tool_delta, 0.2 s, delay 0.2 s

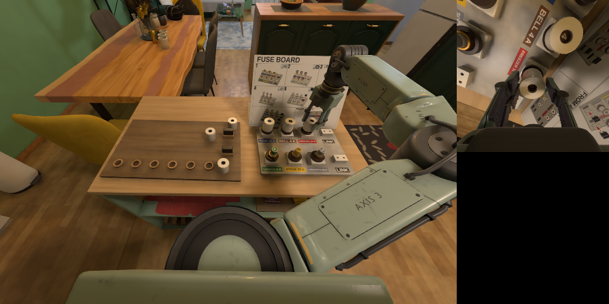R 348 446 489, 0 100 0, -49 0 87, 50. Base. Head 1 53. Camera 538, 0 80 60, 100 0 0

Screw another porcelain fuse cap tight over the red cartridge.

R500500500500500390500 B500500500
